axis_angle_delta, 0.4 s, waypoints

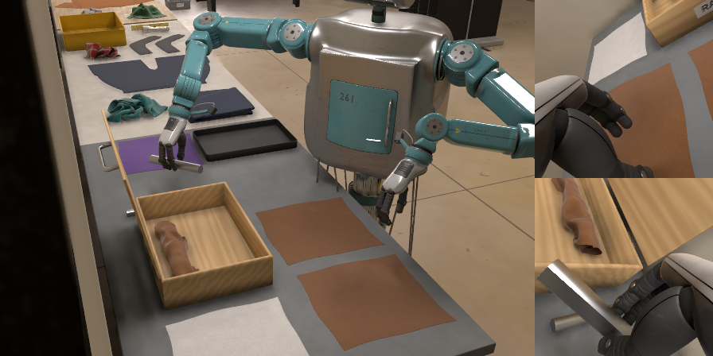R 425 -442 968, 0 0 -100, 100 0 0, 17, tips 15 23 124, 22 55 126, 4 56 126. L 403 200 992, 0 0 -100, -97 26 0, 47, tips 15 -15 125, 21 -78 125, 4 -78 125. Base. Camera 1566 518 1736, -76 -43 -48, -50 87 0

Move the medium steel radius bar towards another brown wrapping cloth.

right position: 0.1 15.7 0.4; rotation: -0.02 0.00 -1.00 13.3; gripper: 0.2; thumb: 0.4 3.6 -1.4; index: -0.3 -2.5 -1.3; middle: 0.1 -1.5 -0.8
left position: 0.0 0.0 0.0; gripper: 4.7; thumb: 0.0 0.0 0.0; index: 0.0 0.0 0.0; middle: 0.0 0.1 0.0
base: 0.0 0.0 0.0
